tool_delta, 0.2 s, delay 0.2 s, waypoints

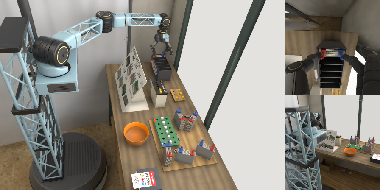R 224 1017 1632, 0 100 1, 98 -1 20, 67, tips 0 -47 176, 30 95 176, 0 43 178, -30 95 176. Base. Camera 1168, 5 68 73, 100 -8 0

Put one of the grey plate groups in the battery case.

R500499508500500499488t500499500i500500500m500500501r500500500 B500500500
